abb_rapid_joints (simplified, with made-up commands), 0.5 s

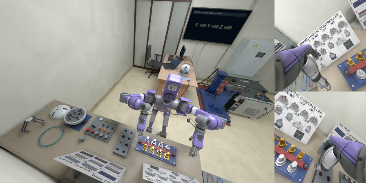R joints 151 53 -84 117 81 -89 65, 517 -160 203, 0 1 -100, 100 0 0, 35, tips 15 22 124, 24 72 125, 6 72 125, -10 40 66. L joints 152 57 -80 109 84 -92 51, 530 219 243, 0 0 -100, -100 0 0, 96, tips 15 10 123, 24 -103 125, 6 -104 125, -10 -40 66. Torso joints 255. Base. Camera 961 -102 1000, -75 -21 -63, -31 95 6
T_ROB_R: MoveAbsJ [150.9,52.8,-84.2,117.4,81.2,-89.3,64.7], v10, fine, tool0;
T_ROB_R: g_MoveTo 35.1;
T_ROB_R: Set_thumb [15.2,21.8,124.3];
T_ROB_R: Set_index [23.9,71.7,125.5];
T_ROB_R: Set_middle [6.4,72.0,125.3];
T_ROB_R: Set_ring [-9.9,40.4,65.8];
T_ROB_L: MoveAbsJ [152.1,57.4,-80.2,109.4,83.9,-92.0,51.5], v10, fine, tool0;
T_ROB_L: g_MoveTo 96.0;
T_ROB_L: Set_thumb [15.4,10.1,123.3];
T_ROB_L: Set_index [23.7,-102.8,125.3];
T_ROB_L: Set_middle [6.1,-103.9,125.3];
T_ROB_L: Set_ring [-10.2,-40.0,66.0];
Set_torso [255.0];
Set_base [0.0,0.0,0.0];

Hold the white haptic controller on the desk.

T_ROB_R: MoveAbsJ [153.6,54.3,-82.0,109.5,84.3,-91.5,55.0], v150, fine, tool0;
T_ROB_R: g_MoveTo 35.2;
T_ROB_R: Set_thumb [14.4,21.4,124.4];
T_ROB_R: Set_middle [6.4,72.0,125.2];
T_ROB_R: Set_ring [-9.8,40.4,65.6];
T_ROB_L: MoveAbsJ [152.2,55.4,-80.1,109.5,83.8,-92.3,53.6], v30, fine, tool0;
T_ROB_L: Set_thumb [15.5,10.2,123.3];
T_ROB_L: Set_index [24.0,-103.3,125.5];
T_ROB_L: Set_middle [6.1,-103.6,125.2];
T_ROB_L: Set_ring [-10.2,-39.7,65.7];
Set_torso [254.0];
Set_base [0.2,0.2,0.0];
